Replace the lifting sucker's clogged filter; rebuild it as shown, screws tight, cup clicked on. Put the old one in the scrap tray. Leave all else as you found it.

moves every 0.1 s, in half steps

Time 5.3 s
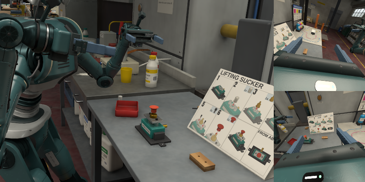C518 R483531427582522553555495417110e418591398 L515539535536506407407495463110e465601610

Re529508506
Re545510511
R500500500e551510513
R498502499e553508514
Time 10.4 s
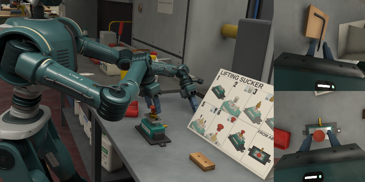C518 R524608525529594518552500415054e489572444 L584631585536581455504450413024e492573597

R502500501500500500460
hold
hold
R500500500500500500460
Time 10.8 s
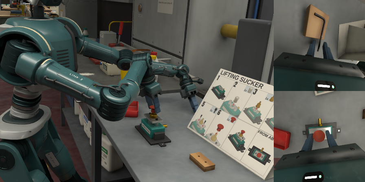C518 R524608525529594518552500415038e489572444 L584631585536582455504450413024e492573597

R500500500500500500462
hold
L501504498500500500476
hold
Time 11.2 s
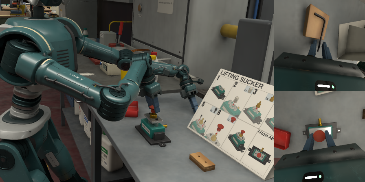C518 R524608525529594518552500415037e489572444 L584632585536582455504450413014e492573597

hold
hold
hold
hold
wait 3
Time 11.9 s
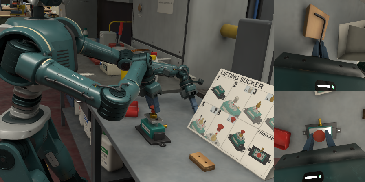C518 R524608525529594518552500415037e489572444 L584632585536582455504450413004e492573596

R500490500 L502478501
R500480500 L499456502
R500472500 L486444500498504496500
R500470500 L473442498498508492500
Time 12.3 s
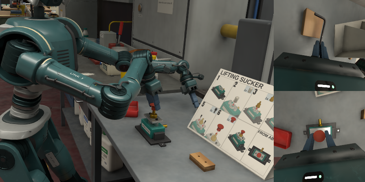C518 R524604525529594518552500415037e490570444 L583624585537581454503450413004e488577602

R498470499 L454452495498516485500e444558548
R498468499 L437466492498522480500
R497466493 L428472491498524477500
R480474464 L413468488495530474500
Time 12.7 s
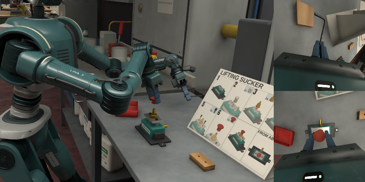C518 R524597525529594518552500415037e491567444 L571616583541575448484450415004e474590613

R463488427 L395462484494536468500
R453512409 L384456482494538464500
R451536408 L381456483494538464500e395532543
R462568429 L383458484494538464500e402526533
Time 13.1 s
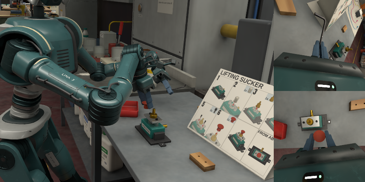C518 R515599507529594518552500415037e483569426 L546607580543562435450456425004e452598625

R474596451 L383458484494538464500e405518528
R482610465 L381456483494540464500e406514519
R485608472498500499500 L380456484494540464500e410512508
R490592482 L382458486494540464500e414514498
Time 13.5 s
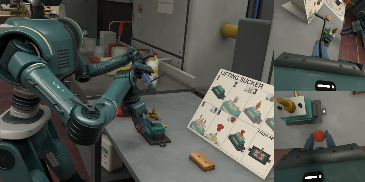C518 R510621499529594518552500415037e473579417 L520598577538549421422471445004e431601629

R495576492 L382460486493538465500e419516490
R499552497 L388462487493536465500
R501534498 L394464488494534468500
R500514500 L418472492496528476500
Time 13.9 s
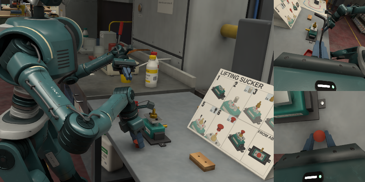C518 R509633498529594518552500415037e469583416 L495590574527538411405492468004e414604626

L442480495497520482500
L471488498496510491500
hold
hold
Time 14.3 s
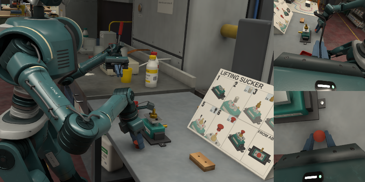C518 R509634498529594518552500415037e469583416 L487587573521534409403499477004e410605624

hold
R500500500500500500500
hold
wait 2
R500500500500500500518 L516494489
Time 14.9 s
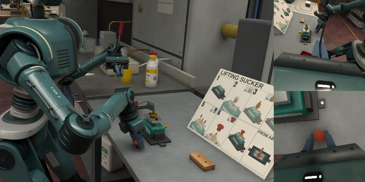C518 R509634498529594518552500415037e469583416 L487587573521534408403499477004e410605625

R500496500 L536488476
R500480500 L562480461
R501460503501500503495 L580474451
R503434507504498505500 L591470444e611488503
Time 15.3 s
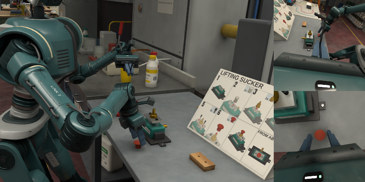C518 R509627498528594518552501415047e470582416 L502582564520534408402499478004e425603628

R508414510508496505500 L596468440e616490487
R514398516515492509500 L597466438e616488476
R520390524521486515500 L594470436e609486464
R523388528524484518500 L578486428e587494455
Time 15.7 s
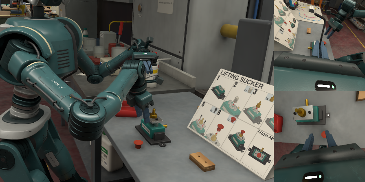C518 R513605502518593532558516420040e475574416 L522575549520534408402500478004e451600623

R523386528526484519500 L556504422
R523384528526484519500 L533512431
R523384528526484519500 L517514454
R523384528527484517500 L508510476
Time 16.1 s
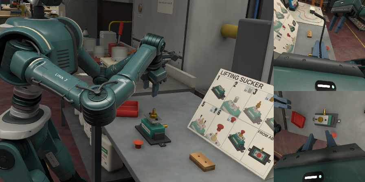C518 R518580508500587550563539433040e482566421 L528578537521534408403500478004e460601615

R523386528527484517500
R522402533523486516500 L498500499
R522426540519488514500
R518470539512494507500
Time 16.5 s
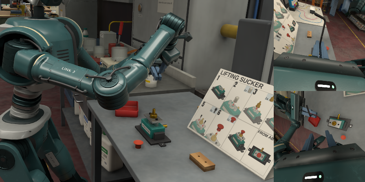C518 R523561516485577562564555446040e489558431 L528578536521534408403500478004e460601614

R512506533
R506512520
hold
hold
hold
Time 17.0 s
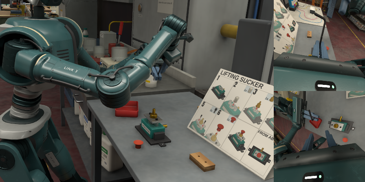C518 R524562519486577563564556447040e490558434 L528578536521534408403500478004e460601614

hold
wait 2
R501506517498500499486
R501512536497500498500
R501518555497500498500
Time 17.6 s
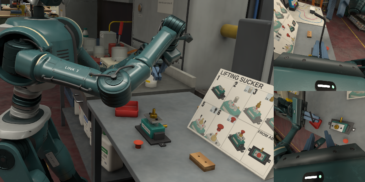C518 R524564523486577562564555446030e491558437 L528578536521534408403500478004e460601614

R505524564495500497500
R510528560
R512532552
R512528538500502500500
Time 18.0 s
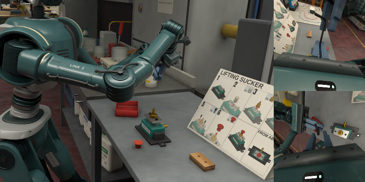C518 R526570536487579560565552445026e493558447 L528578536521534408403500478004e460601614

R508518526
R504508512
hold
hold
